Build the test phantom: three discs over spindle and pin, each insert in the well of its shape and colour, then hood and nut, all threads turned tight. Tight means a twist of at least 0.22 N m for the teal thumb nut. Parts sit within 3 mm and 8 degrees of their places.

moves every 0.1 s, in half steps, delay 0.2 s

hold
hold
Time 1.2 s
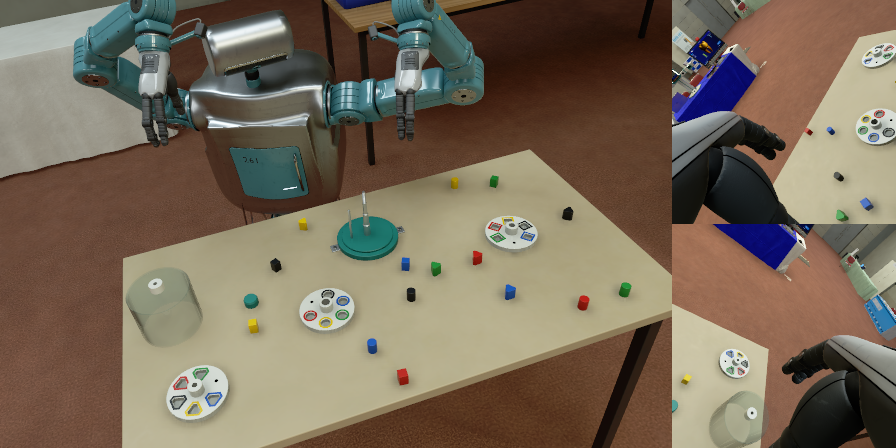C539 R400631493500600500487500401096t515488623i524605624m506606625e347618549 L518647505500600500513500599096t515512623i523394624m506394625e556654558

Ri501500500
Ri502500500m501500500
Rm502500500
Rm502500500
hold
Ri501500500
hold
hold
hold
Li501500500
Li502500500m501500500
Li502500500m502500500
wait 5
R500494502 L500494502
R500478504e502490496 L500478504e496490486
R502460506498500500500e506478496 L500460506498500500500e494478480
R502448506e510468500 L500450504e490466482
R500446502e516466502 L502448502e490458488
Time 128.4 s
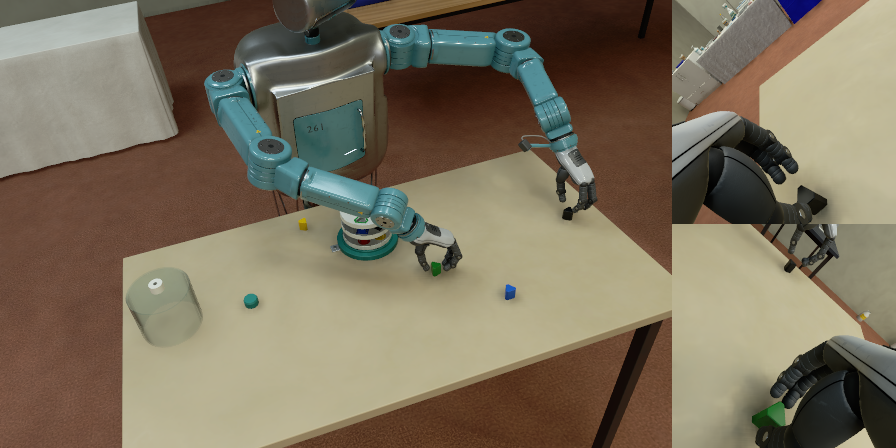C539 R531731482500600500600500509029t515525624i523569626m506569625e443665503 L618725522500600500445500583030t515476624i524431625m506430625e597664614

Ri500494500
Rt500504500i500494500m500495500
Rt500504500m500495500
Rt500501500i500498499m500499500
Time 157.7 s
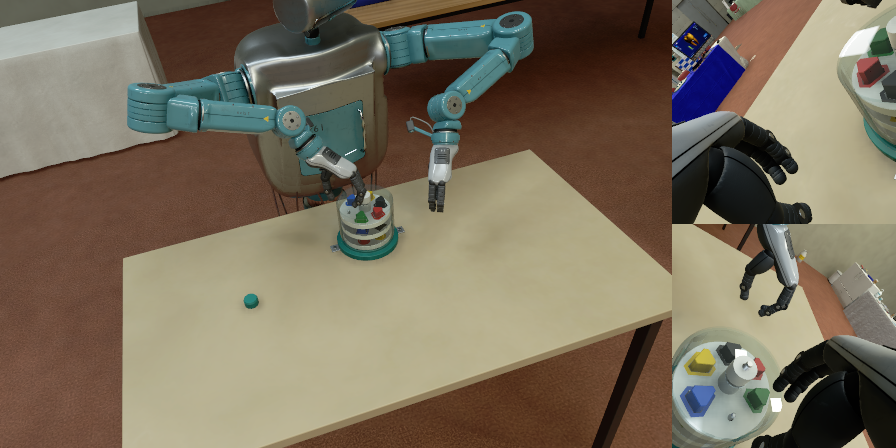C539 R476699505501600500594499467047t515516624i524578626m506577626e383629505 L536710515500600500516500599030t515476624i524431625m507431625e591644588

R417546442498466500500e425566527
R417546442500466502500e442558525
R417544442500466502500e456548523
R417546442498466500500e468542519
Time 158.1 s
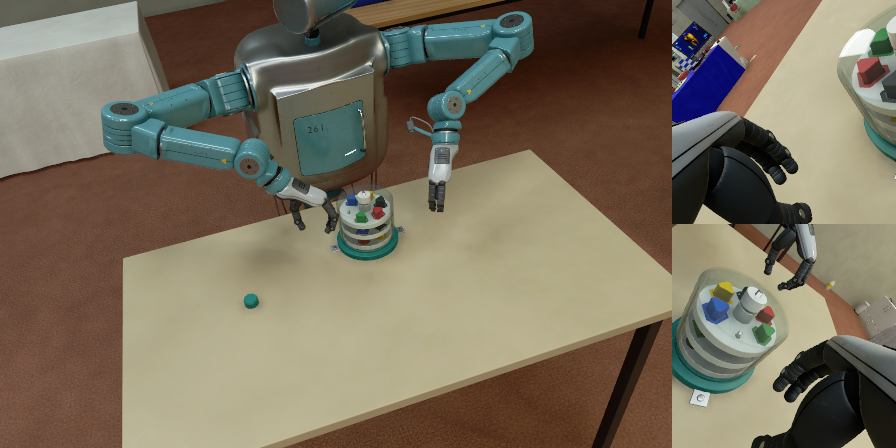C539 R458708493501600500599499490046t515516624i524578626m506577626e366642511 L535710515500600500516500599030t515476624i524431625m507431625e591643588

R417546440498466500500
R417544442498464502500
R419544442500464502500
R421544442500466500500
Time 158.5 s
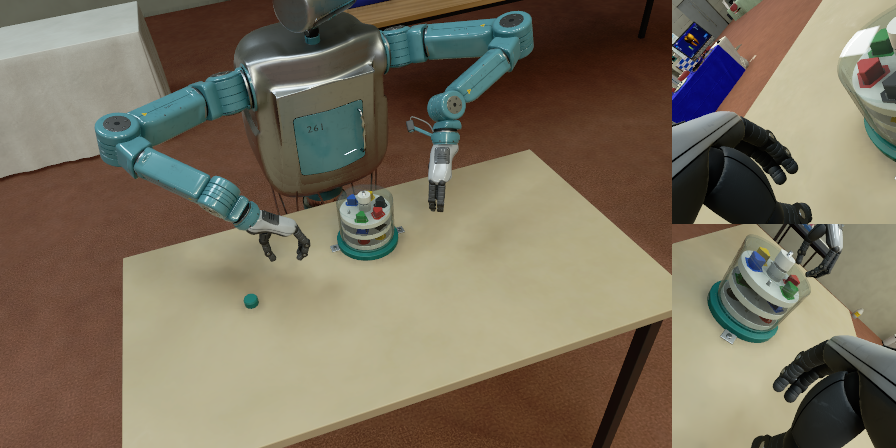C539 R441718481501600500599499514046t515516624i524578626m506577626e361650514 L535710515500600500516500599030t515476624i524431625m507431625e591643588

R425542447498470500500
R441532459498476500500e518510484
R459522471498482502500
R480510484498490502500
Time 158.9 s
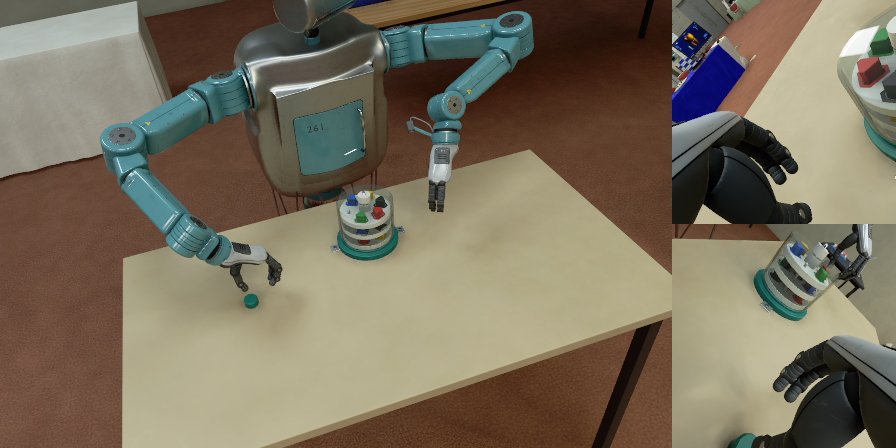C539 R427725471502600500594498534046t515516624i524578626m506577626e363655512 L535710515500600500516500599030t515476624i524431625m507431625e591643588

R492504494
hold
hold
R500508502500502502500
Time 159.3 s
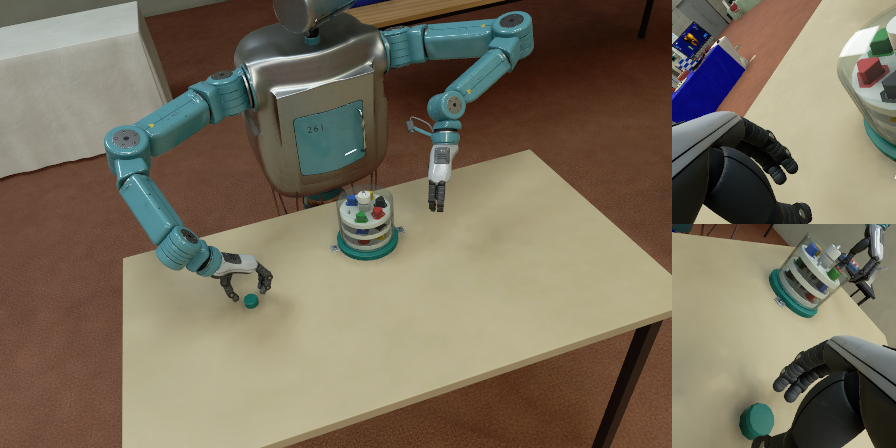C539 R422727468501600500592499539046t515516624i524578626m506577626e365655510 L535710515500600500516500599030t515476624i524431625m507431625e591643588

R500516502
R500522504500500502500
R500524502500500502500
R500524500
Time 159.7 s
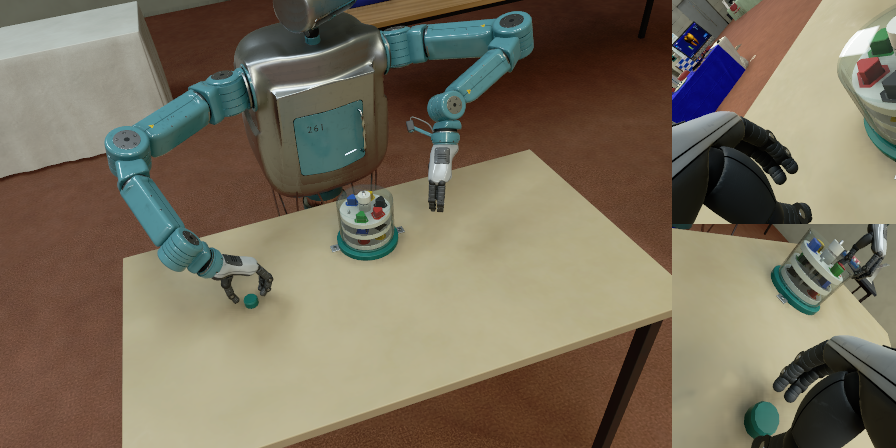C539 R422730468500600500592500539046t515516624i524578626m506577626e365656510 L536710515500600500516500599030t515476624i524431625m507431625e591643588

R500518500
R500510500
hold
hold
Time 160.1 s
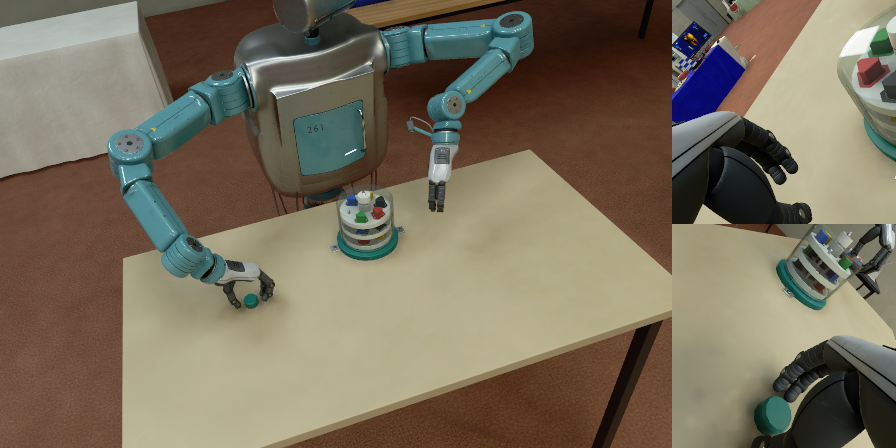C539 R422734469499600500592501539046t515516624i524578626m506577626e366658510 L536710515500600500516500599030t515476624i524431625m507431625e591643588

hold
Rt500505500i500495500m500495500
hold
Rt500505500i500494500m500494500
Rt500504500i500494500m500494500
Rt500504500i500494500m500494500
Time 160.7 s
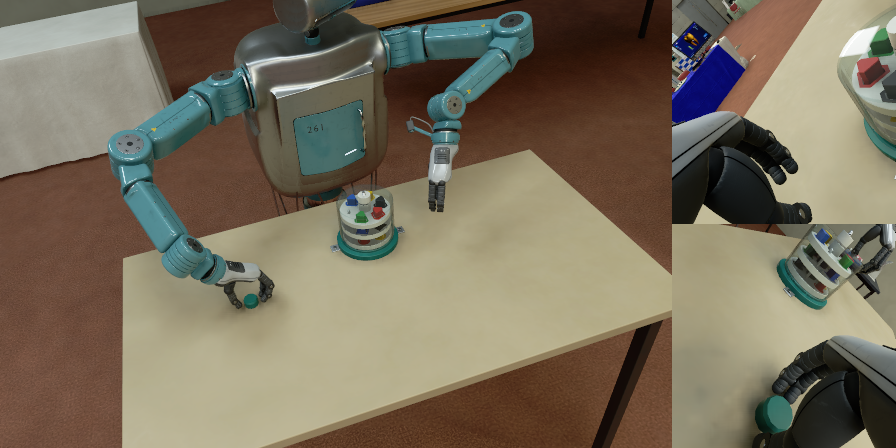C539 R422734469499600500592501539038t515520624i524573626m506573626e366658510 L536710515500600500516500599030t515476624i524431625m507431625e591643588

Rt500504500i500494500m500494500
Rt500501500i500494500m500494500
Rt500505499i499497499m500497499
Rt501516496i499494498m500494497
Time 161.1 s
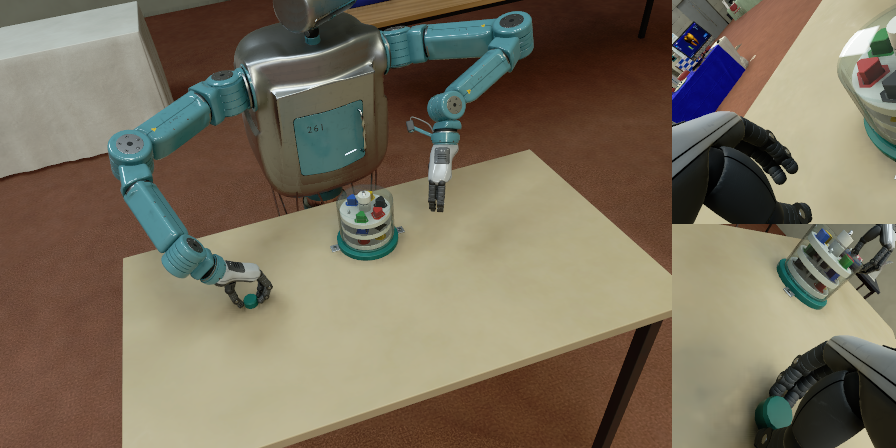C539 R422734469499600500592501539029t515523625i524567626m506567626e366658510 L536710515500600500516500599030t515476624i524431625m507431625e591643588

Rt502526492i498491496m500491495
Rt502527491i498488496m500489495
R500496500t502527492i498487496m499487495
R502482500500498500500t502525492
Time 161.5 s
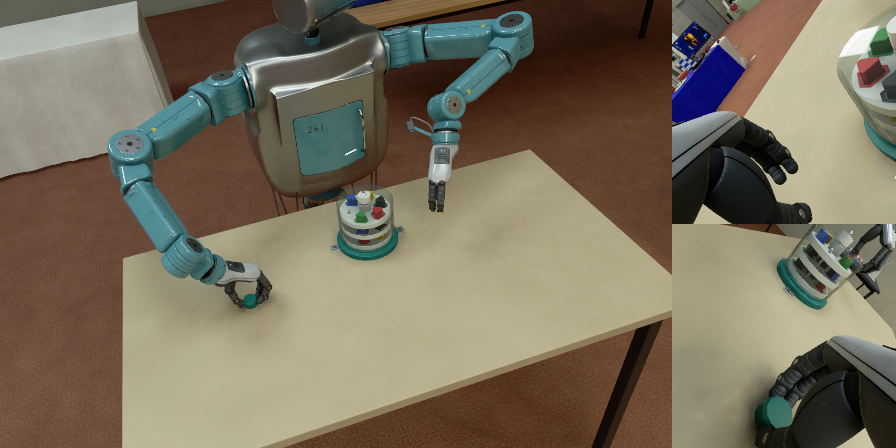C539 R422734469499600500592501539026t515525624i524566625m506566625e366658510 L536710515500600500516500599030t515476624i524431625m507431625e591643588

R508462504500492500500
R526444518500484500500t503526492
R547434533500476500500e510470492
R565436543500472500500
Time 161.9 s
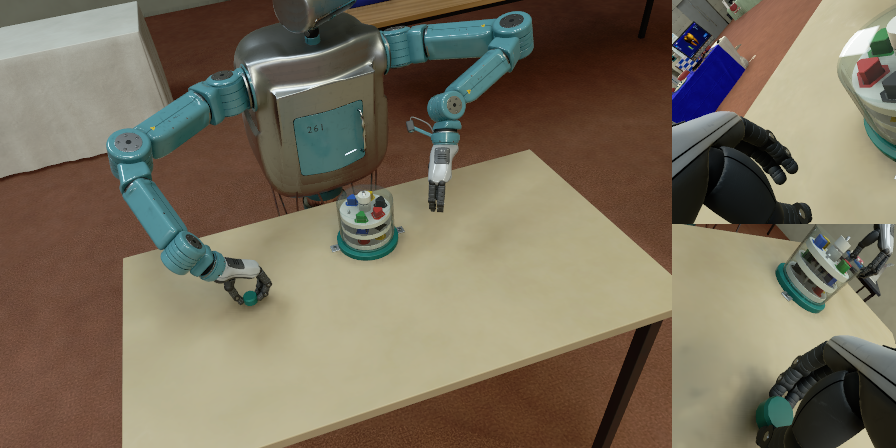C539 R423730469500600500591500541026t515525624i523566625m506566625e366657510 L535710515500600500516500599030t515476624i524431625m507431625e591643588

R575444549502470500500
R579452556502470500500
R581458556500470500500t501519495i499491498m500491497e544476475
R581460558500470500500t501518495e548474475
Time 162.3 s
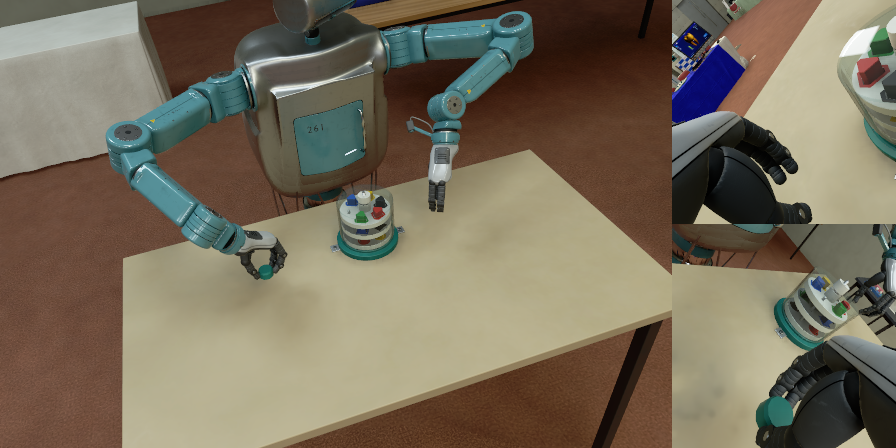C539 R437716479499600500580501560026t515525624i523566625m506566625e371650507 L536710515500600500516500599030t515476624i524431625m507431625e591643588

R583458558502470500500e554476475
R583458558502470500500e560478475
R583460556500470498500e568480475
R581460556500470498500e570480479
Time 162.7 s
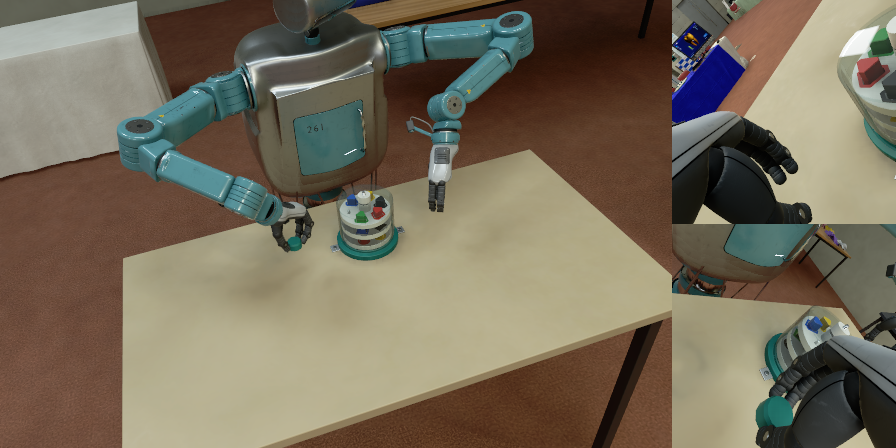C539 R455707491499600500565501576026t515525624i524566626m506566625e383645501 L536710515500600500516500599030t515476624i524431625m507431625e591643588

R581458556502470500500e576476483
R583458558502470500500e588478486
R583462558500470500500e588478492
R581468556500472498500e592484496
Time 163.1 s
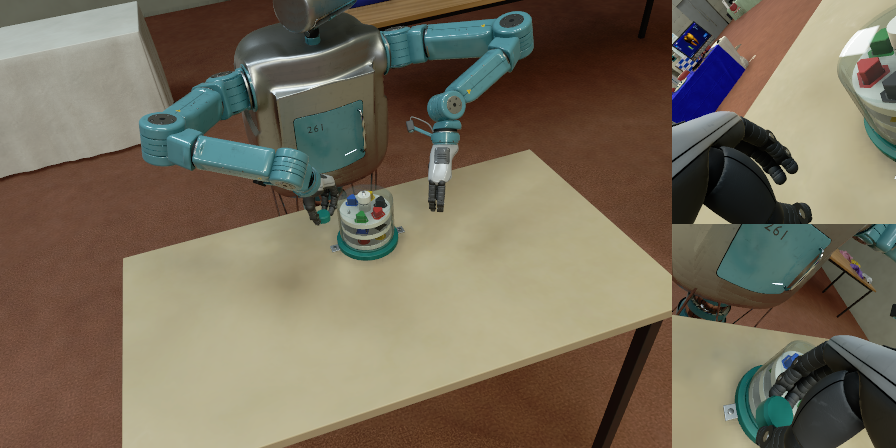C539 R472699503499600500547501588026t515525624i524566626m506566625e399640497 L535710515500600500516500599030t515476624i524431625m507431625e591643588

R577476553500474498500t501521494i499489497m500489496e590486502
R559492541500480500500t501522494i499488497
R538506527500486500500t502524493i498487496m500487495
R516510510500492498500t503526492
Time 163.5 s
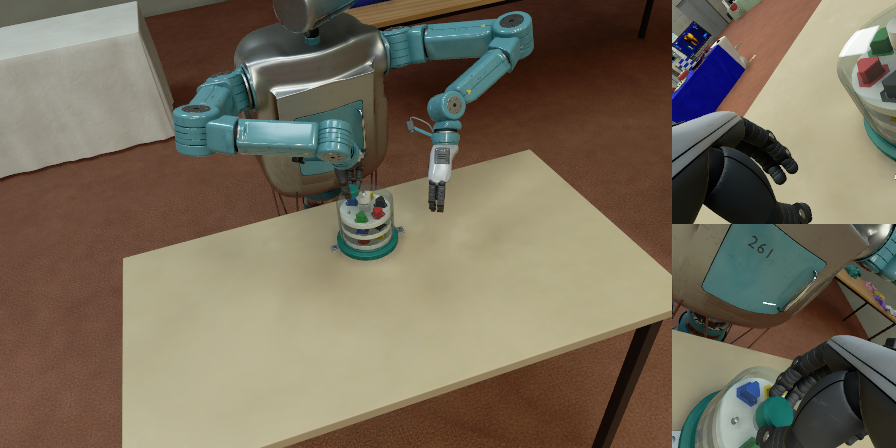C539 R489693514499600500528501596026t515525624i524566625m506566626e418637497 L536710515500600500516500599030t515476624i524431625m507431625e591643588

R504506502t503523493i498489496m499488495 L500500500
Rt502518495i499491497m499490496
hold
R500500500
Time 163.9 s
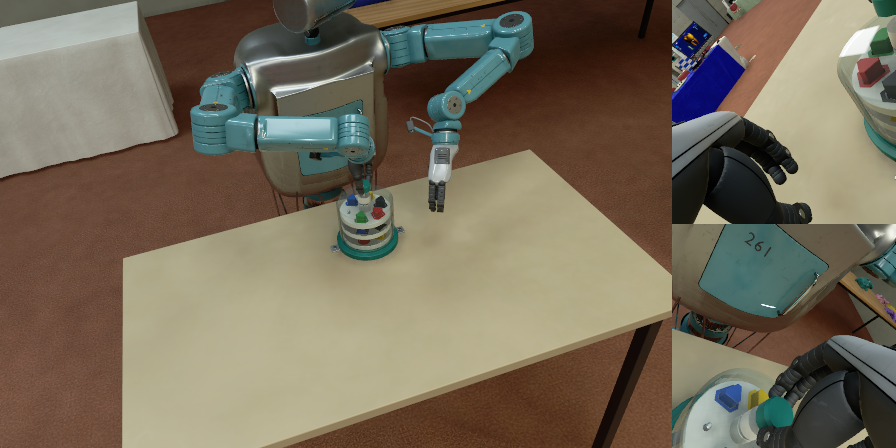C539 R492694516500600499523501597026t515525624i524565625m506566625e420638497 L536710515500600500516500599030t515476624i524431625m507431625e591643588

R500504502502500500500
R498508502504500498500
R498508500
R500506500
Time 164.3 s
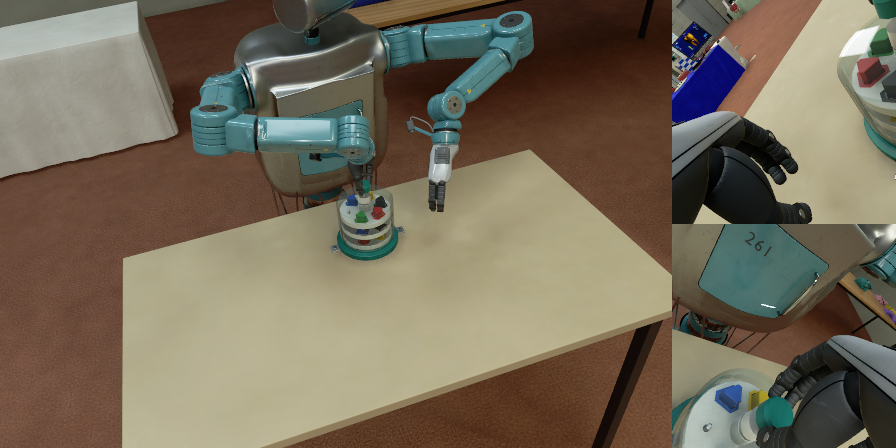C539 R492695517500600501523499597026t515525624i524565625m506566625e420639497 L536710515500600500516500599030t515476624i524431625m507431625e591643588

R500506500
R500508500
R500508500
R500508500
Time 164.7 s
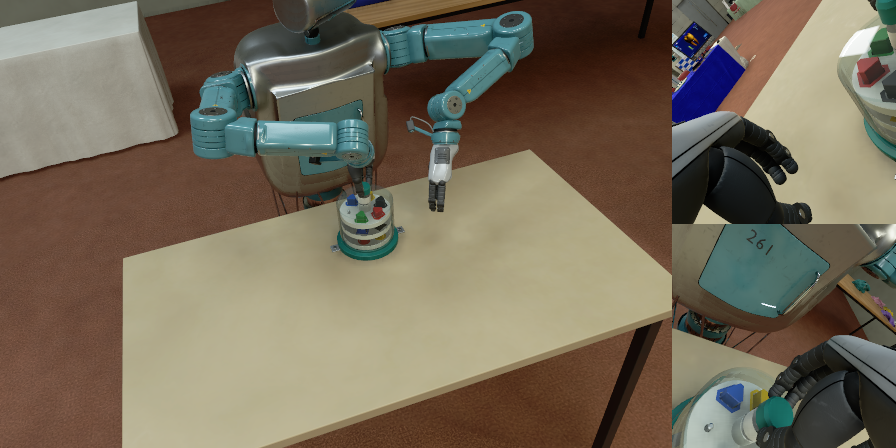C539 R492696517501600501523499597026t515525624i524565625m506566625e420640497 L536710515500600500516500599030t515476624i524431625m507431625e591643588

hold
R500502500t503520495
Rt503523494i498490497m500489496
Rt503525492i498488496m500488495
Rt503526492m500487495
Re498520496
Re498546492
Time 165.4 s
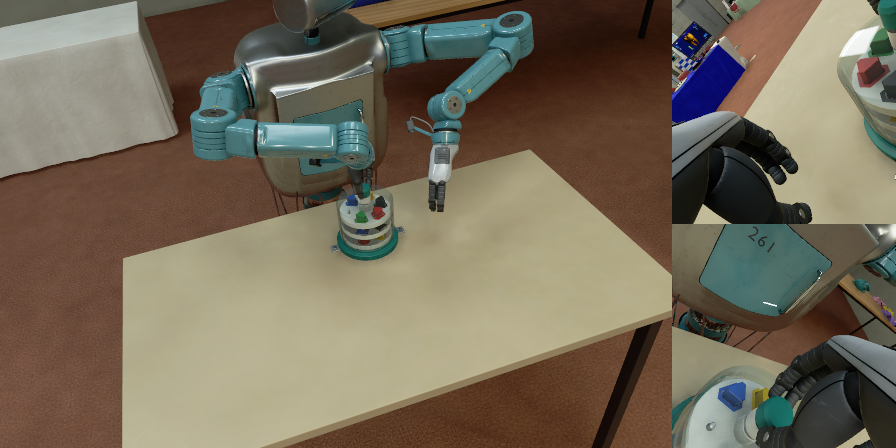C539 R492697517501600501523499597026t515525624i524565625m506566625e420641497 L536710515500600500516500599030t515476624i524431625m507431625e591643588

Re498558492
Re500560496
Re502560498
Re506562500
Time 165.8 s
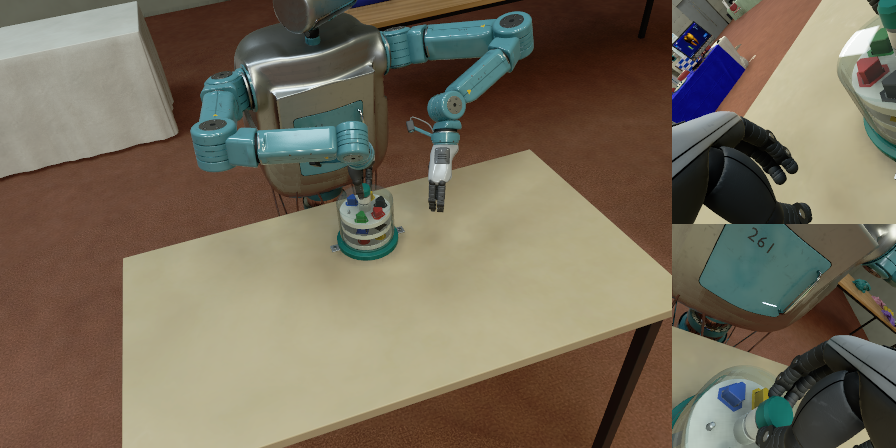C539 R492697517501600501523499597026t515525624i525565625m507566625e419651495 L536710515500600500516500599030t515476624i524431625m507431625e591643589

R500502500502510502500t503524493i498489497m499488496e500558502
R500502500502530502500t504526492i497488497m499487495
R500502500500556500500
R500502500500582500500
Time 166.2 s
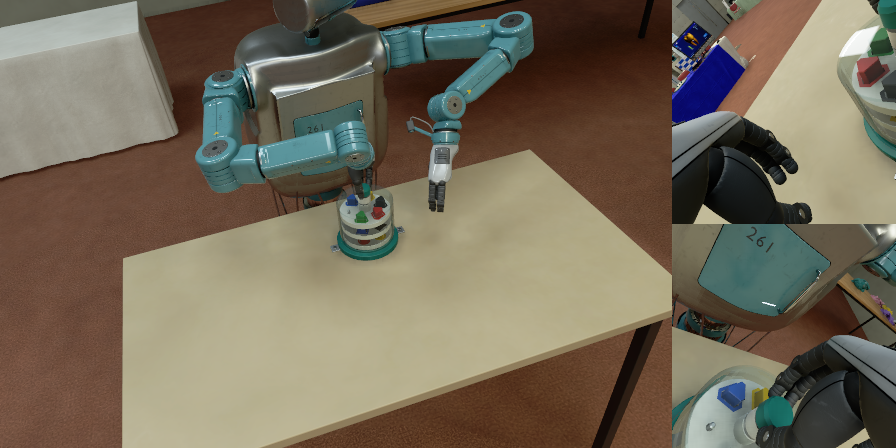C539 R492697517500600502528498596026t515525624i524565625m506566625e418661496 L536710515500600500516500599030t515476624i524431625m507431625e591643589

R500502500500600502500i498487496
R500502500500606502500
R500502500502602500500
R500502500502598500500
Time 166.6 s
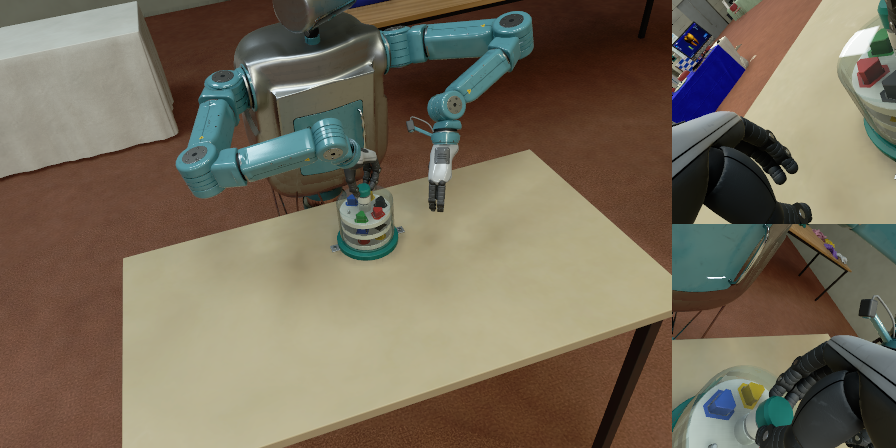C539 R492697517500600501572500570026t516525624i523565626m506566625e407661495 L536710515500600500516500599030t515476624i524431625m507431625e591643589

R500502500502594500500e478464502
R500504500500594500500
R500504500500594500500
R500502500500598502500
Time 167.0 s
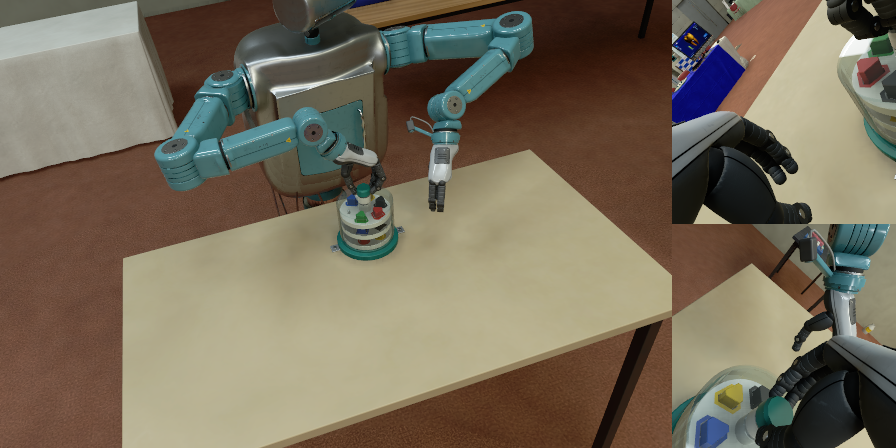C539 R492697517500600501600500498026t516525624i523565626m506566625e399653496 L536710516500600500516500599030t515476624i524431625m507431625e591644588

R500504500500604502500
R500504500500606502500t502526492e596480500
R500502500500606502500
R500504500500604502500e606448518
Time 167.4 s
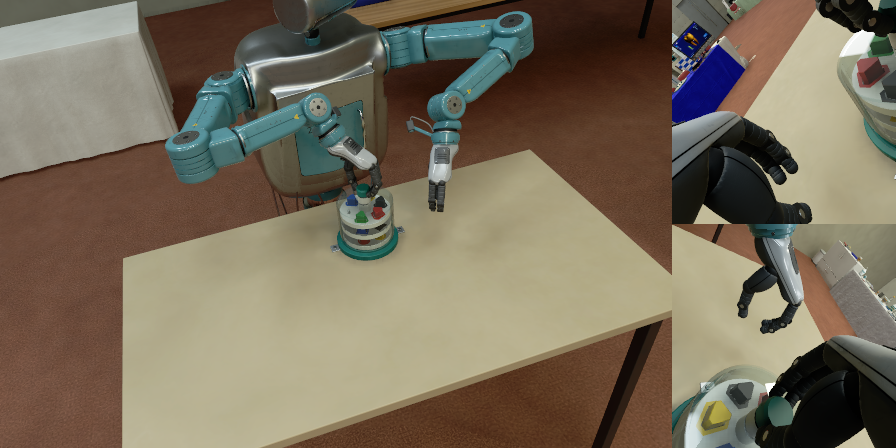C539 R492697517500600501573501432026t516525624i523565625m506566625e413650495 L536710515500600500516500599030t515476624i524431625m507431625e591643588

R500504500500604502500e601414532
R498502500500606504500e597398548
R498502500500606504500e589406558 Le500502500
R498502500500606504500e577424559
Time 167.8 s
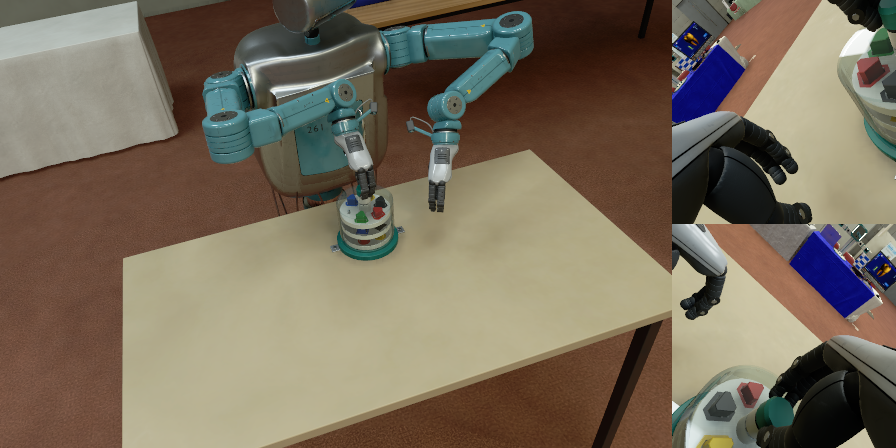C539 R492697516501600502517501401025t514525624i523565625m506566625e429641498 L536710515500600500516500599030t515476624i524431625m507431625e591643588

R498502500500604502500e561462545
R498502500500594502500e542516515
R498502502500582502500e530526507
R498504502502574504500e537456547
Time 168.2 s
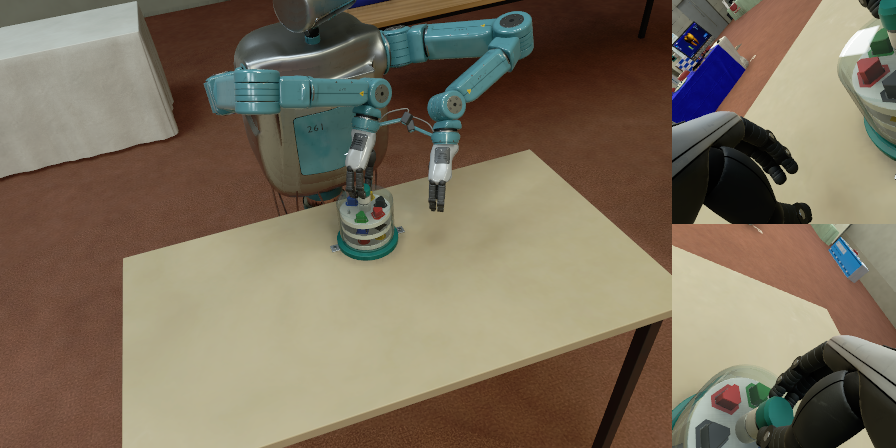C539 R492697516500600501437501423026t515525624i523565625m506566625e446628509 L536710516500600500516500599030t515476624i524431625m507431625e591644588

R498504502502566502500e540408581
R500502500500556500500e537424579
R500502500500532498500
hold
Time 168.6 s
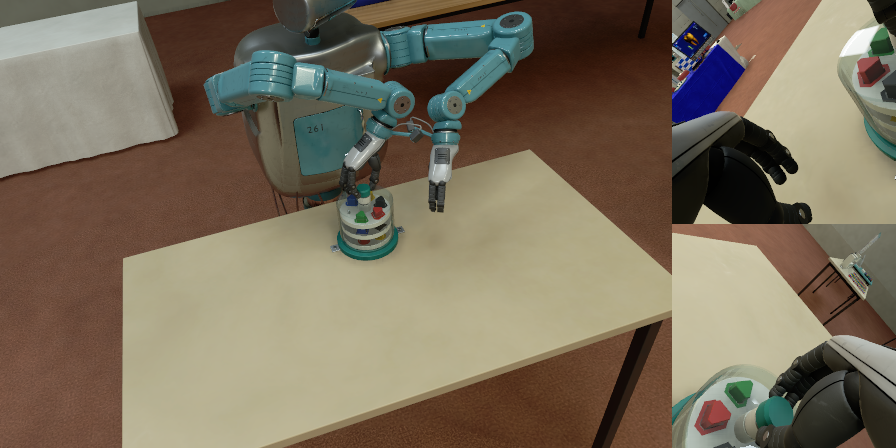C539 R492697516499600502407500464026t515525624i523565625m506566625e454616522 L536710516500600500516500599030t515476624i524431625m507431625e591644589

R500502500500500500500
hold
Rt502519495i499491498m500491497
Rt500505499i500497499m500497499
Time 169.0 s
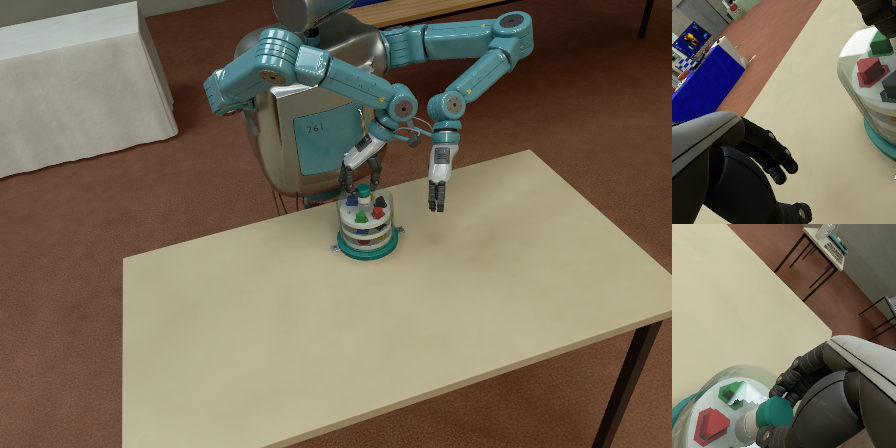C539 R492697516500600501404500473026t515525624i523565625m506566625e455615523 L536710515500600500516500599030t515476624i524431625m507431625e591644588

R500502500500496500500t500499500i500501500m500501500
R500502500500494500500t500499500m500501500
R500502500502492500500t500499500i499502500m500502500
R500502500502490500500t500498500i500502500m500502500e494506490
R500502500500484500500t500495500i500507500m500507500e492512484
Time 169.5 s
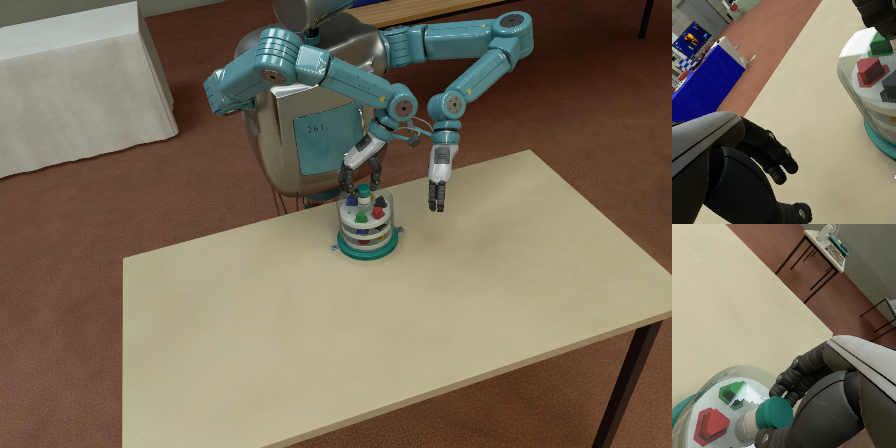C539 R492697516500600501404500471030t515522624i524567626m506568626e454615523 L536710515500600500516500599030t515476624i524431625m507431625e591644589

R500500500500462500500t500494500i500507500e480514474
R500500500500438500500t500498500i500505500e471522461
R500500500500416498500e461538447
R500500500500402498500e449536445
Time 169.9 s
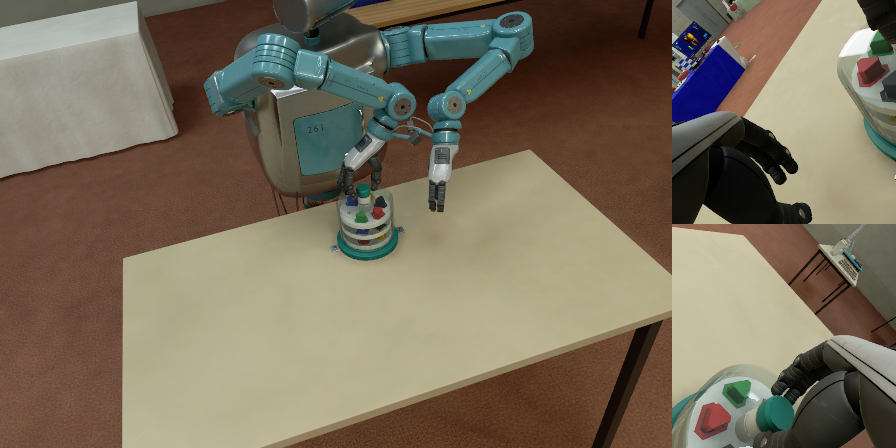C539 R492698516499600502412500452041t515518624i523574626m506574626e451618518 L536710515500600500516500599030t515476624i524431625m507431625e591644589

R502500498500394498500
R502498500498394496500
R502498502500394496500
R500500500500394498500
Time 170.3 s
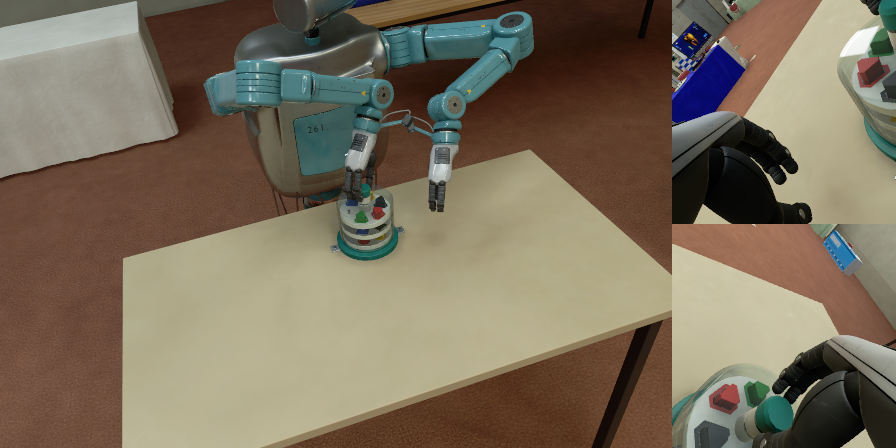C539 R492698516499600502457501410041t515518624i523575626m506575626e443623510 L536710515500600500516500599030t515476624i524431625m507431625e591644589

R500500498500394498500e407504472
R500500500500394498500
R500500502500394498500e396518480
R500502500500396500500
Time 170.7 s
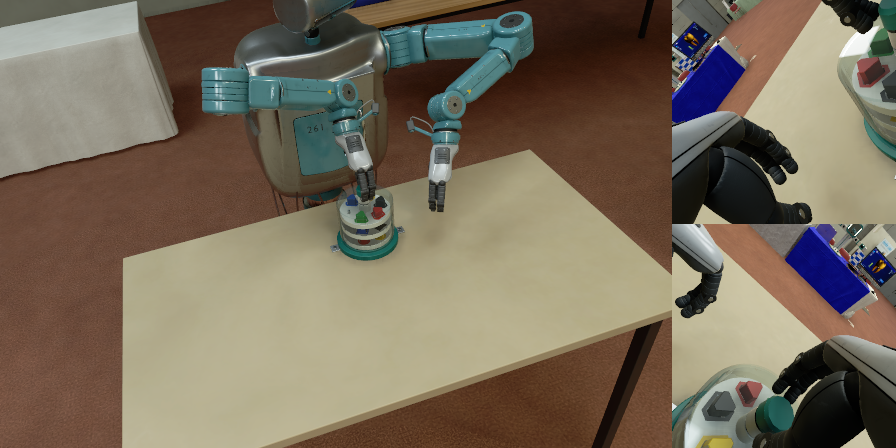C539 R492697516500600501542501409041t515518624i523575626m506575626e420623503 L536710515500600500516500599030t515476624i524431625m507431625e591643589

R500500498502402498500
R500500498502410498500e434518497
R500500500502418498500
R502498498500424498500
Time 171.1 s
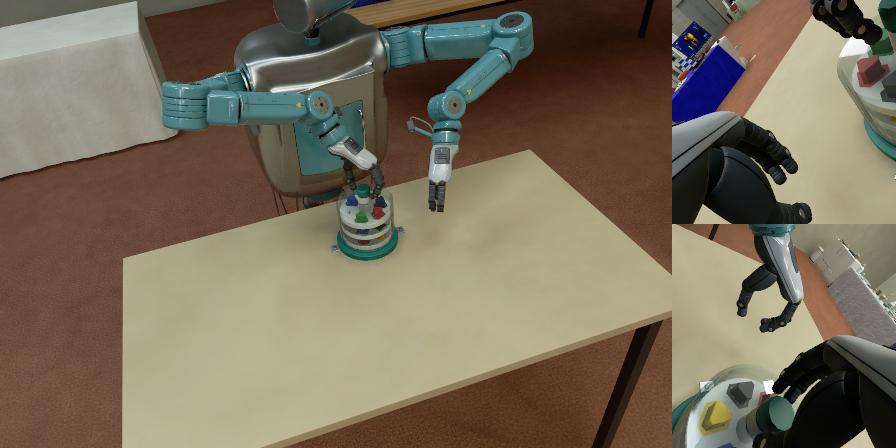C539 R492697517500600501592501461041t515518624i523575626m506575626e403627501 L536710515500600500516500599030t515476624i524431625m507431625e591644589

R502498498500428498500
R502500498500424498500e494576478
R500500500500420500500e507610472
R498502498500412500500
